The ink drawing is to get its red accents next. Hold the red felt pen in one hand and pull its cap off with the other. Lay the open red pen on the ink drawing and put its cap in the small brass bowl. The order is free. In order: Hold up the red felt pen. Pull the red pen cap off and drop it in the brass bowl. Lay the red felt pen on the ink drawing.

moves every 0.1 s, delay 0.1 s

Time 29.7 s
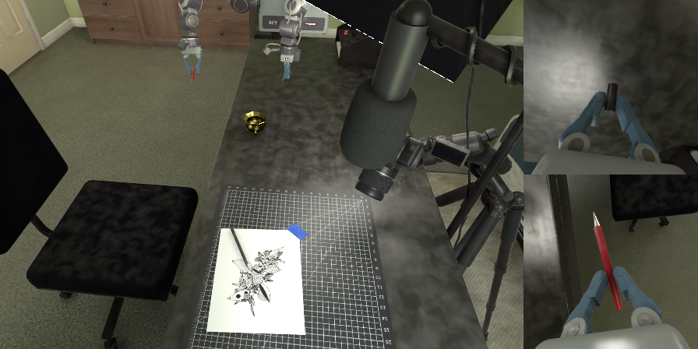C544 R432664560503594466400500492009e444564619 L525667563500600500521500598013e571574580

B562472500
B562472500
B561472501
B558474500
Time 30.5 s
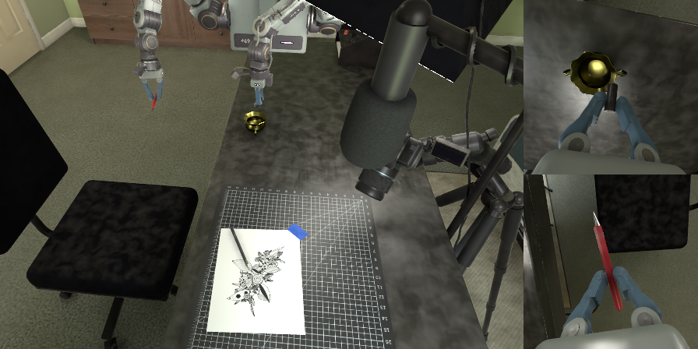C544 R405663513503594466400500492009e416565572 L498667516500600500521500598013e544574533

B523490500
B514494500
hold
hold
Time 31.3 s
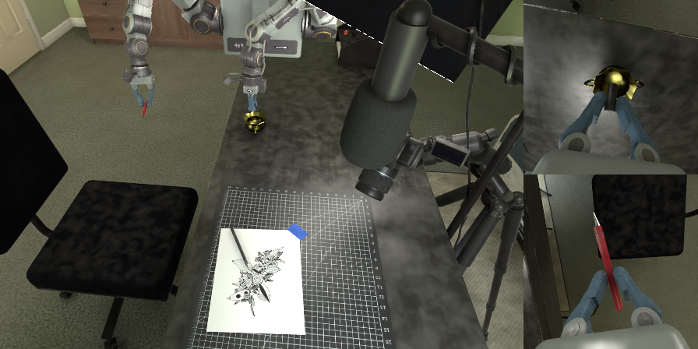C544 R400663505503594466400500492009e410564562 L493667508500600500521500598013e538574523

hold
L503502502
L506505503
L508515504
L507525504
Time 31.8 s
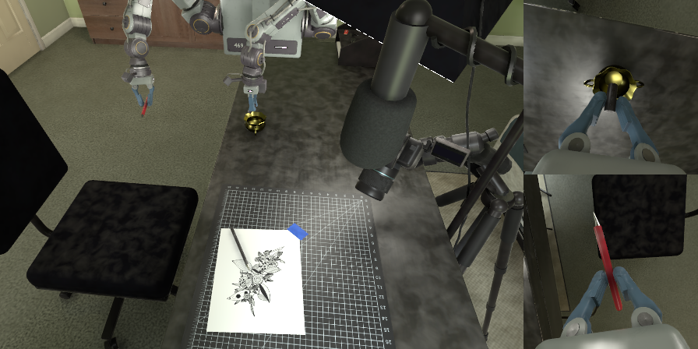C544 R400663505503594466400500492009e410564561 L494668508500600500521500598013e538574523

L505532503
L503534502
L502529501
L501522501
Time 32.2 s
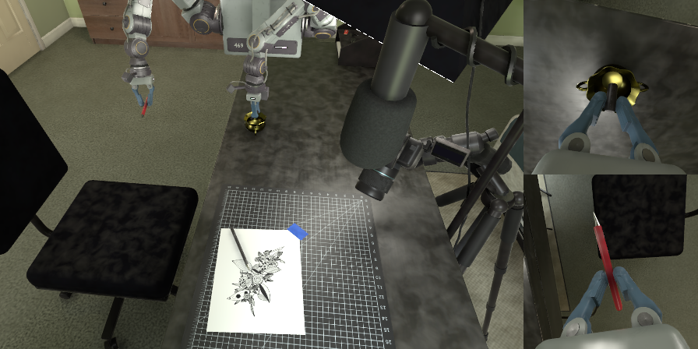C544 R400663505503594466400500492009e410564561 L496677509500600500521500598013e537578520

L500514500
L500509500
hold
hold
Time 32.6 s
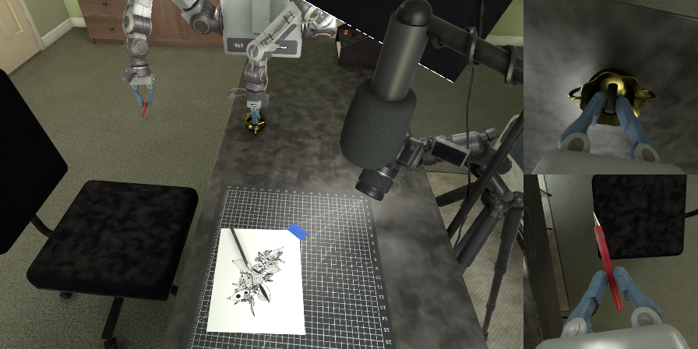C544 R400663505503594466400500492009e410564561 L496682509500600500521500598013e535582518

hold
hold
L500500500500500500510
L500500500500500500506
hold
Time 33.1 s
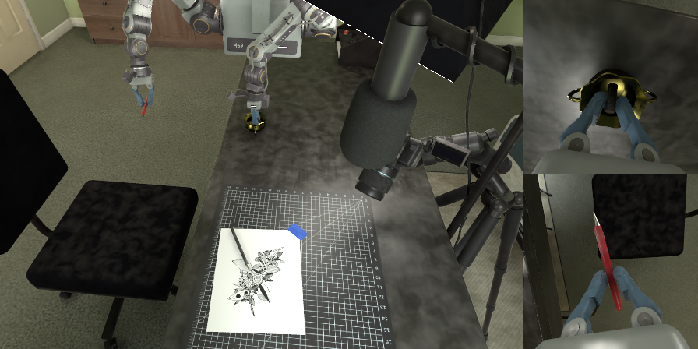C544 R400663505503594466400500492009e410564561 L496683509500600500521500598013e535582518

hold
hold
hold
L500499500
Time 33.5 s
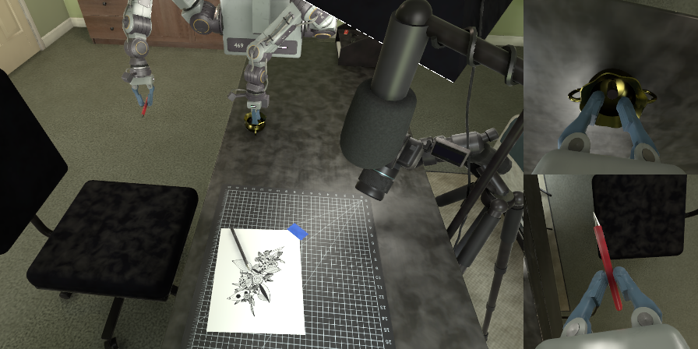C544 R400663505503594466400500492009e410564561 L496683509500600500521500598019e535582518

L500498500
L500492500
L500485500
L500476500
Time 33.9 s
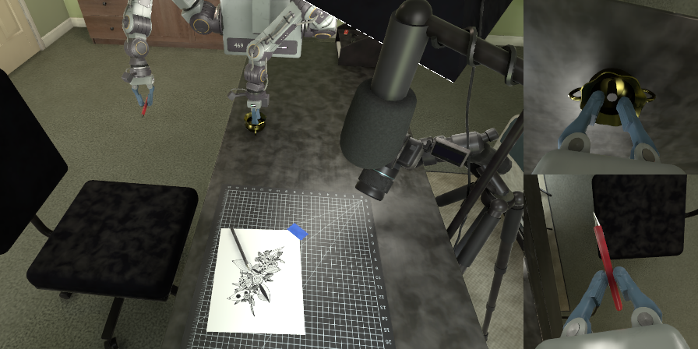C544 R400663505503594466400500492009e410564561 L496682509500600500521500598019e535581518

L500467500
L500466500
L500472500
L500481500
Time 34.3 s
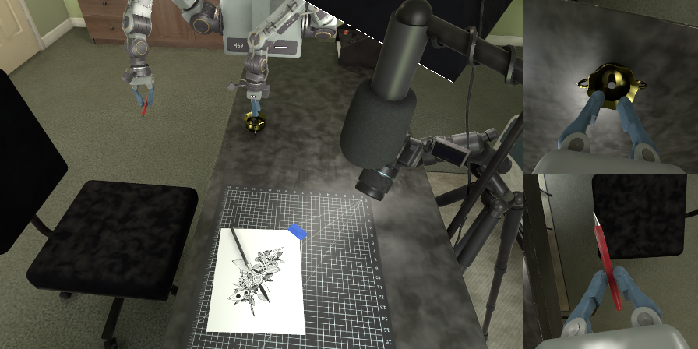C544 R400663505503594466400500492009e410565561 L496672509500600499521501598019e538576521

hold
hold
hold
hold
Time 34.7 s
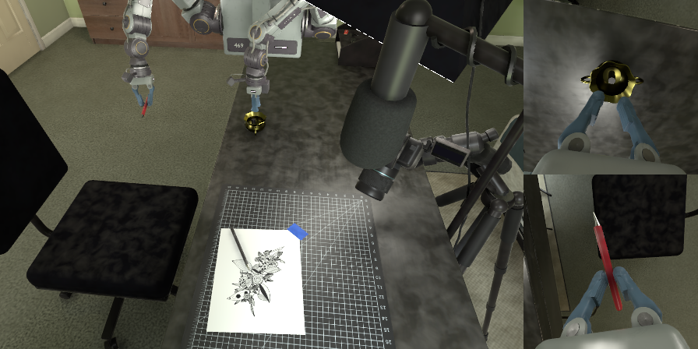C544 R400663505503594466400500492009e410565561 L496669509500600500521500598019e539573523

hold
B500499505
B501498513
B503497522
B505495530
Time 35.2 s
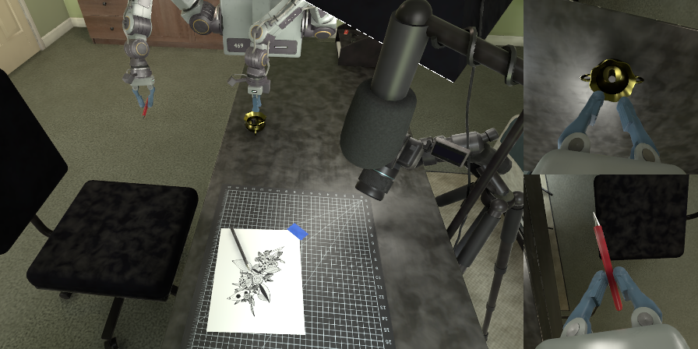C544 R402663502504594466401500490009e410564560 L497669509500600500518500598019e540573523

B506494539
L499500500 B506492547
B507491555
B509490562
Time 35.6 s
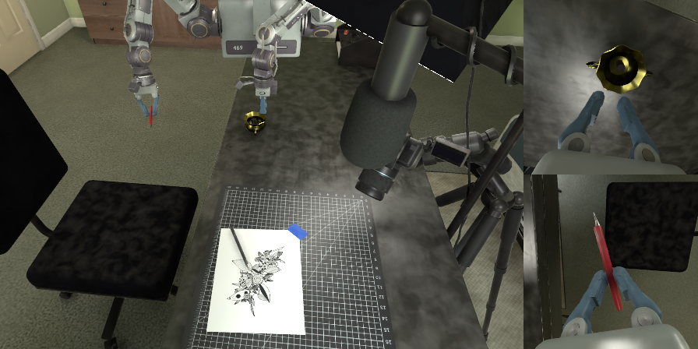C544 R410663488508594467403500478009e411565547 L503669506500600500506500600019e544573526

B510490567
B510489572
B511488576
B511487579
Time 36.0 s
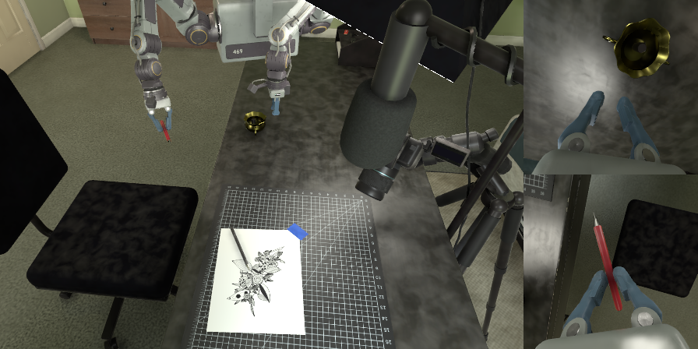C544 R426663467514594469409500458009e415565526 L515669504500600500486500599019e550573531

B512487581
B512488583
B512488583
B512487582
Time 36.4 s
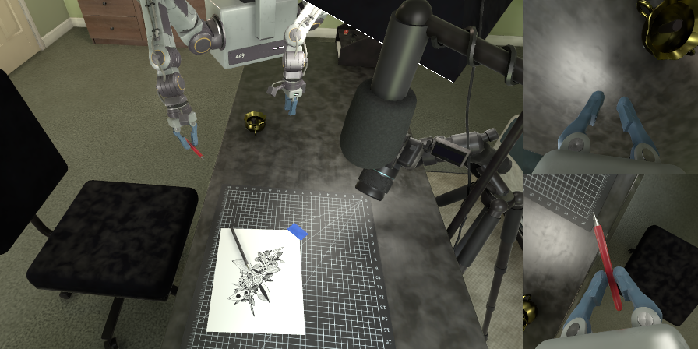C544 R452663447521594474422500437009e426565502 L528669504500600500462500593019e556573539

B512487580
B511488577
B510489572
B509490567
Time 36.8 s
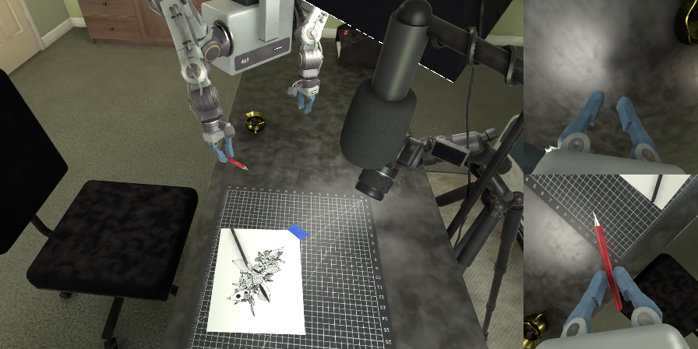C544 R480663434527594479439500421009e442565481 L540669508500600500441500581019e559573548

B509490562
B508491556
B507492548
B505494540
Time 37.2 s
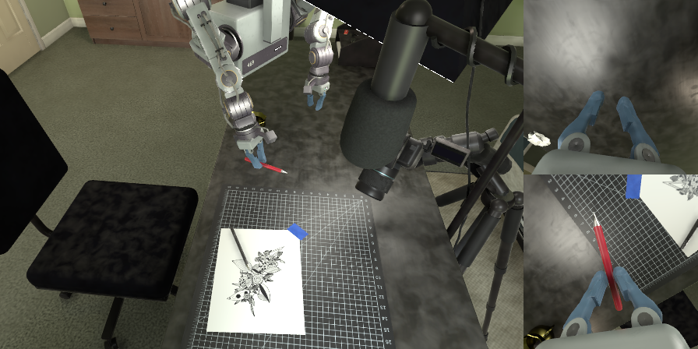C544 R500663429530594484453500412009e458564468 L548669512500600500429500571019e561573556

B504495532
B503496523
B502498514
hold
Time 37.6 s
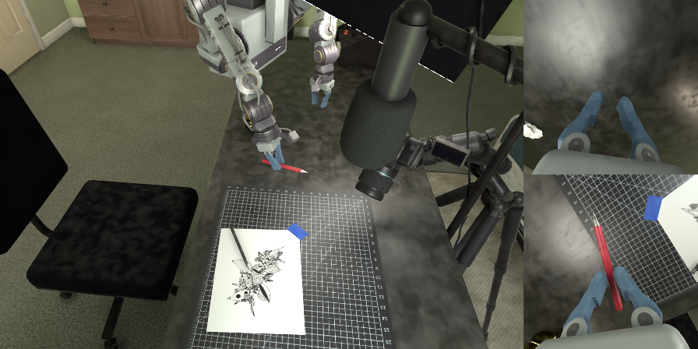C544 R514663428532594487462500407009e468564463 L553669515500600500422500563019e561573560

hold
hold
hold
hold
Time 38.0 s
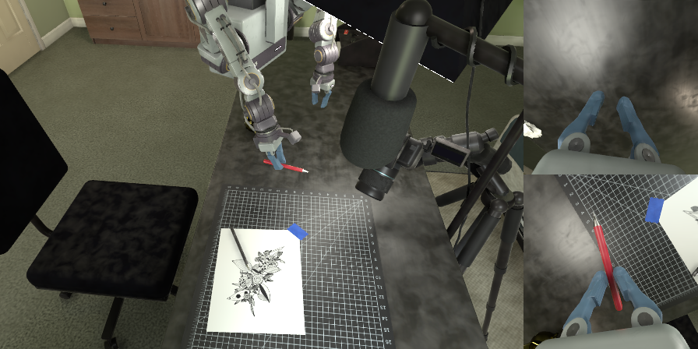C544 R515663428532594487462500407009e469564462 L553669515500600500422500562019e561573560

R500500499
R499501492500501500500
R497502482500503500500
R494505465500507500500
R492507449500511500500
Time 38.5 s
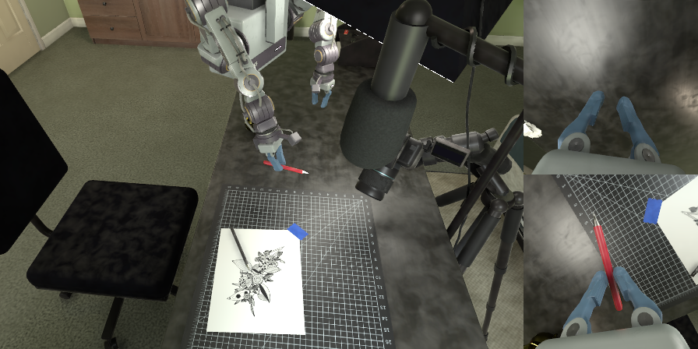C544 R515664427532594487462500407009e469565461 L553669515500600500422500562019e561573560

R489510436500515501500
R488512429500518501500
R487515426499521501500
R486517426499524500500
